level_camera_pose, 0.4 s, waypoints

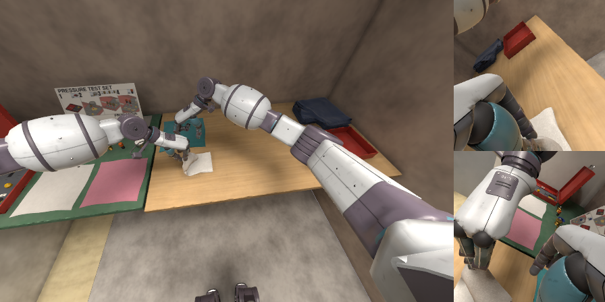R -186 533 540, -3 100 -10, -99 -4 -11, 41, tips 21 16 153, 21 100 155, 8 54 93. L -202 570 434, 1 99 10, -96 4 -27, 0, tips 22 -44 154, 25 -65 155, 9 -56 78. Base. Camera 699, 0 77 64, 100 0 0
R454633385497600490401496489041t500500500i500500500m500500500 L450643358501599510404504473000t500500500i500500500m500500500 B500500500

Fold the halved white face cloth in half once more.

R449632384498600491401497489041 L446642358501599510404504473000t501482494i502517494
